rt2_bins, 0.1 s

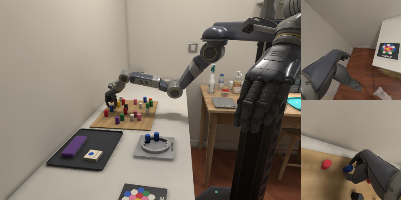R 419 -692 45, 0 0 -100, 34 -94 0, 19, tips 15 23 125, 15 71 126, 6 43 74, -10 40 66, -21 39 60. L 559 239 353, 0 0 -100, -100 0 0, 96, tips 15 12 123, 21 -106 124, 4 -106 125, -13 -107 122, -28 -104 102. Base. Camera 957 401 522, -58 -74 -34, -79 62 -1

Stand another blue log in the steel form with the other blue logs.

0 128 128 128 128 128 128 220 128 133 128 128 123 128 128 128 128 128 128 128 128 128 128 128 128 128 128 128 128 0 128 128 128 128 128 128 128 128 128 128 128 128 128 128 128 128 128 128
